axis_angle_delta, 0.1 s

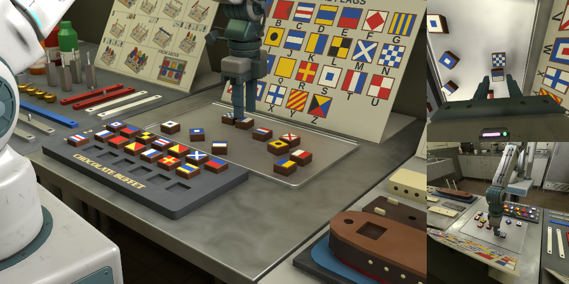R 670 176 45, 1 0 -100, 98 22 1, 38. Camera -62 -542 423, 61 68 -41, 74 -67 -2

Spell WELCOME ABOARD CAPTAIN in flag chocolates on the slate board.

position: 0.0 0.0 -1.5; rotation: -0.08 0.20 -0.98 0.3
